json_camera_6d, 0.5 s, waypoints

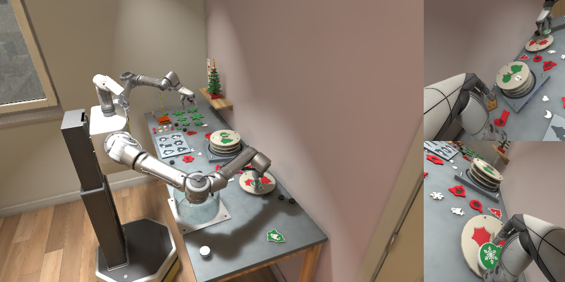R 240 223 1462, 4 86 51, 13 -51 85, 35, tips 12 13 134, 16 80 135, 7 47 72, -11 45 64. L -155 -227 1840, 3 85 52, -99 -2 10, 43, tips 12 -10 134, 16 -91 135, 7 -47 80, -11 -44 71. Base. Camera 1845, -3 -85 -52
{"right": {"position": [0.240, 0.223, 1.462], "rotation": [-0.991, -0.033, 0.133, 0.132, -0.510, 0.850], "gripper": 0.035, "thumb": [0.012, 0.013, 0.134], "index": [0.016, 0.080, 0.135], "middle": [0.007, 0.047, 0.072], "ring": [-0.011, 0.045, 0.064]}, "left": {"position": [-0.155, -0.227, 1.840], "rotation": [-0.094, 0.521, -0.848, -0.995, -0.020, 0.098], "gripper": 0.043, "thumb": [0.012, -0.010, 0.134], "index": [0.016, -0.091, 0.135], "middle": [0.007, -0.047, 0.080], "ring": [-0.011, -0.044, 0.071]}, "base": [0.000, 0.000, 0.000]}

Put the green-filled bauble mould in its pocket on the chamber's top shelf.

{"right": {"position": [0.194, 0.122, 1.565], "rotation": [-0.921, -0.169, 0.351, 0.388, -0.490, 0.781], "gripper": 0.020, "thumb": [0.012, 0.019, 0.133], "index": [0.016, 0.074, 0.135], "middle": [0.007, 0.047, 0.072], "ring": [-0.011, 0.045, 0.064]}, "left": {"position": [-0.155, -0.227, 1.840], "rotation": [-0.094, 0.522, -0.848, -0.995, -0.020, 0.098], "gripper": 0.043, "thumb": [0.011, -0.009, 0.134], "index": [0.016, -0.091, 0.135], "middle": [0.007, -0.047, 0.080], "ring": [-0.011, -0.044, 0.071]}, "base": [0.000, 0.000, 0.000]}
